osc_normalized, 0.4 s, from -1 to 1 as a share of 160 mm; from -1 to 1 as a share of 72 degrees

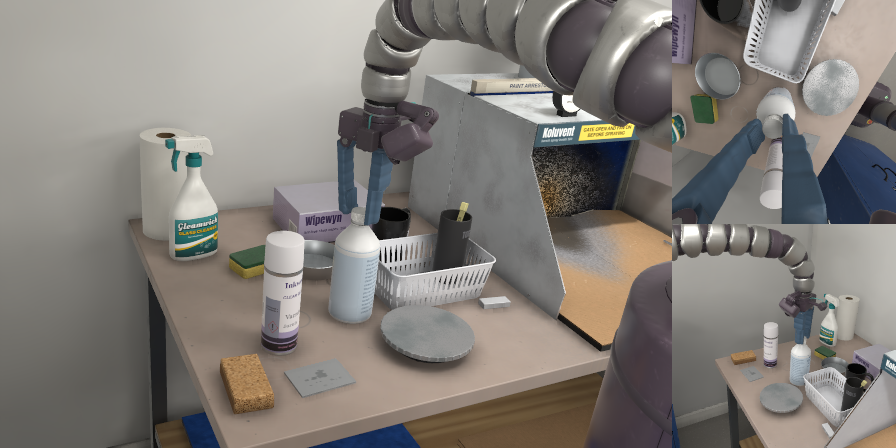R 694 64 215, 1 0 -100, -87 -50 -1, 34. Camera -292 635 710, 81 -42 -41, -42 -90 9

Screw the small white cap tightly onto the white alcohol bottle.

[-0.017, 0.067, -0.002, 0.004, 0.000, -0.501, 0.58]
